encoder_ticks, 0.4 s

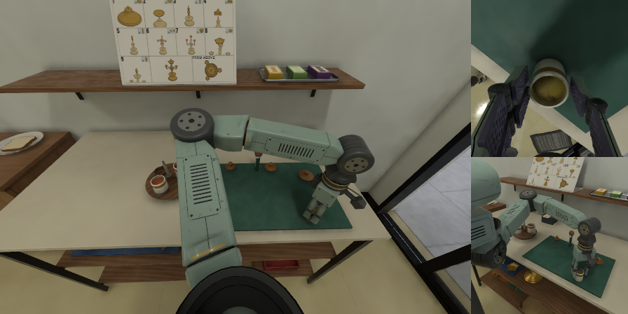R joints -25 104 87 125 76 85 33, 535 -242 57, 0 0 -100, 74 -67 0, 48. Torso joints 618. Base. Camera 239 5 554, 73 4 -68, 6 -100 0
1759,3235,3034,3465,2916,3012,2425,48,618,0,0,2048

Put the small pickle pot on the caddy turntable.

1759,3235,3034,3465,2916,3012,2425,1,618,0,0,2048
